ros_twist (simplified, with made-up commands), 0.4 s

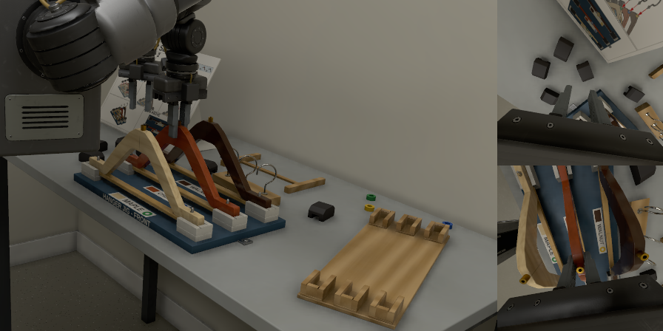R 374 91 987, 0 0 -100, 97 25 0, 16. L 401 431 962, 0 0 -100, 74 -67 0, 32. Base. Camera -139 -1176 1359, 46 84 -30, 89 -45 9

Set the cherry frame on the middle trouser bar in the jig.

right_twist: {linear: {x: -0.001, y: -0.002, z: -0.001}, angular: {x: 0.00, y: 0.00, z: 0.00}}
right_gripper: {position: 0.058}
left_twist: {linear: {x: 0.000, y: 0.000, z: 0.000}, angular: {x: 0.00, y: 0.00, z: 0.00}}
left_gripper: {position: 0.032}
cmd_vel: {linear: {x: 0.000, y: 0.000}, angular: {z: 0.000}}
